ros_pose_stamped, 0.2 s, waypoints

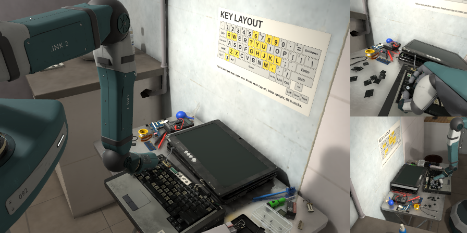R 238 439 29, -25 40 -88, 85 53 -1, 14, tips 17 26 106, 17 68 108, 6 43 74. Base. Camera 387 -313 695, -4 86 -51, 100 5 0
pose: {position: {x: 0.2376, y: 0.4386, z: 0.0285}, orientation: {x: -0.473, y: -0.847, z: -0.116, w: 0.213}}
gripper: {position: 0.0145}
thumb: {thumb_x: 0.0174, thumb_y: 0.0261, thumb_z: 0.1063}
index: {index_x: 0.0172, index_y: 0.0679, index_z: 0.1078}
middle: {middle_x: 0.0063, middle_y: 0.0433, middle_z: 0.0742}
base: {forward: 0.0000, left: 0.0000, turn_left: 0.000}

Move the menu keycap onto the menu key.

pose: {position: {x: 0.2380, y: 0.4382, z: 0.0264}, orientation: {x: -0.473, y: -0.847, z: -0.116, w: 0.214}}
gripper: {position: 0.0144}
thumb: {thumb_x: 0.0173, thumb_y: 0.0262, thumb_z: 0.1063}
index: {index_x: 0.0172, index_y: 0.0682, index_z: 0.1077}
middle: {middle_x: 0.0062, middle_y: 0.0432, middle_z: 0.0735}
